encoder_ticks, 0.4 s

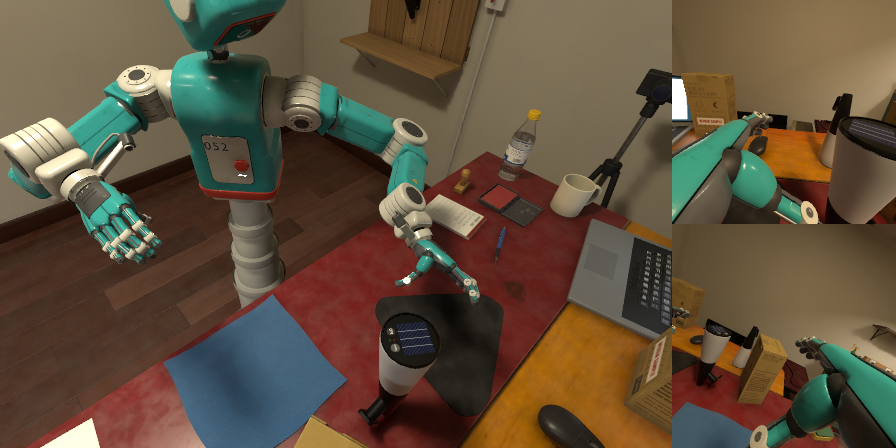R joints 77 27 -43 94 -101 61 -155, 413 19 343, 0 62 -79, 77 50 40, 63, tips 10 -24 69, 14 87 70, 2 88 71, -8 88 68, -21 83 54. L joints -21 67 22 112 10 -42 128, 382 381 214, 85 -21 -49, -31 -94 -14, 63, tips 10 24 69, 14 -87 70, 3 -88 71, -9 -88 69, -21 -83 54. Torso joints 350. Camera 713 232 666, -73 0 -69, -5 100 4
2924,2351,1564,3112,893,2746,289,63,10,-24,69,14,87,70,2,88,71,-8,88,68,-21,83,54,1812,2805,2302,3322,2161,1573,3507,63,10,24,69,14,-87,70,3,-88,71,-9,-88,69,-21,-83,54,350

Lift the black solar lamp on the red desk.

2927,2350,1564,3112,893,2748,291,63,10,-25,69,14,87,70,3,88,71,-8,88,68,-21,83,54,1945,2530,2210,3266,1880,1698,3623,63,10,24,70,14,-87,70,3,-88,71,-9,-88,69,-21,-84,54,349
